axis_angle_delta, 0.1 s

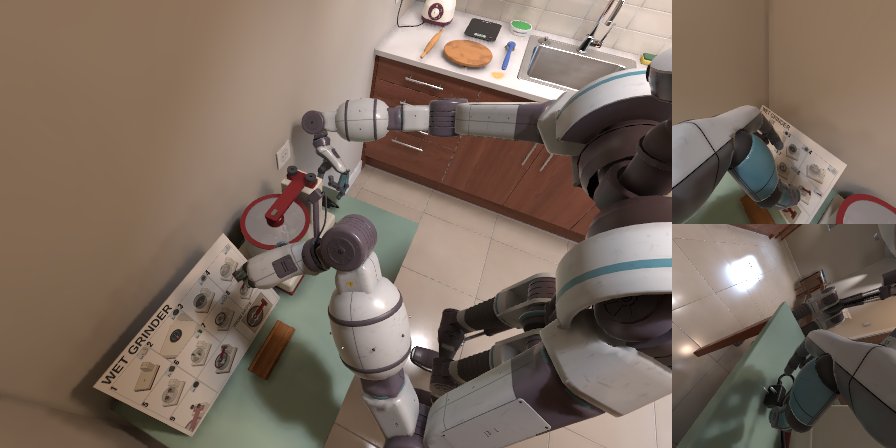R 655 -301 59, 7 49 -87, -99 15 0, 40, tips 21 16 153, 21 100 155, 9 54 92. L 636 213 365, 49 -30 -82, -55 -84 -2, 45, tips 21 -13 153, 21 -103 155, 9 -54 93. Base. Camera 384 512 1030, 16 -56 -81, -94 -34 4

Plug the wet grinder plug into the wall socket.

right position: 0.1 0.1 -1.2; rotation: -0.63 -0.39 -0.67 0.3; gripper: 4.0; thumb: 0.0 0.0 0.0; index: 0.0 0.0 0.0; middle: 0.0 0.0 -0.1
left position: 0.0 0.0 0.0; gripper: 4.5; thumb: 0.0 0.0 0.0; index: 0.1 0.0 0.0; middle: 0.0 0.0 0.0
base: 0.0 0.0 0.0
